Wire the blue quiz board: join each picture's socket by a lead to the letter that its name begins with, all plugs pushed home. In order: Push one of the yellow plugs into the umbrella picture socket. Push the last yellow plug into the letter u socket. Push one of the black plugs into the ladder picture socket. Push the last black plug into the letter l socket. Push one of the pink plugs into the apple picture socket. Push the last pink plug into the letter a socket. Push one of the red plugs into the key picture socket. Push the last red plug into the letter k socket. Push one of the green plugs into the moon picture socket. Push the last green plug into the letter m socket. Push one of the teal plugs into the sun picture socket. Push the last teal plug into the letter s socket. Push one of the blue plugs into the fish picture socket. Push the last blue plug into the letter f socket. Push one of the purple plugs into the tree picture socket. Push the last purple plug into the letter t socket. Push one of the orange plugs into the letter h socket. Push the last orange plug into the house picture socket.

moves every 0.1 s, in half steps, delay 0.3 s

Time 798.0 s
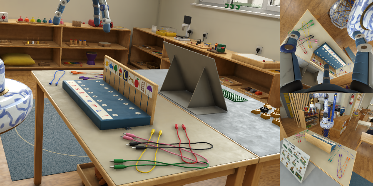C517 R467524476500600500426500567142t500418647i571541647m429541647e387456458

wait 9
R502502501500502500500
R511520508500508500500t500506500i495497500m505497500
R523538516503516500500t500512500i490494500m510494500
R529548521506534499500t500511500i490494500m510494500
R529550521508548499500t500509499i491495499m509495499
R526548518510554500500t500506500i491495500m509495500
R525546517509556501500t500505500i490495500m510495500
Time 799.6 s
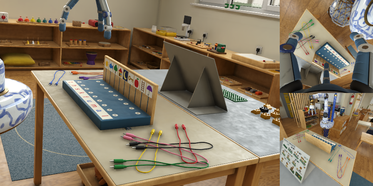C517 R470530479500600501433499574131t500427647i563536647m437537647e390455461

R525544517509556501500t500506500i490494500m510494500
R523542516509554501500t500507500i490494500m510494500
R521540515510554502500t500508500i490494500m510494500
R520538517510554502500t500508500i490494500m510494500
R520536517509556504500t500508500i490494496m510494496
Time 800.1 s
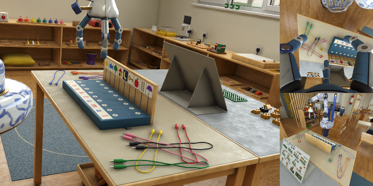C517 R477543484501600509478491597102t500437647i549529647m451529647e398455471

R520536517511554505500t500508500i490494492m510494492
R520536517511554505500t500509500i490494488m510494488
R518536515510554507500t500510498i490494489m510494489
R518534515511554508500t500512492i490495493m510495493
R518534515513552509500t500512489i491495497m509495497
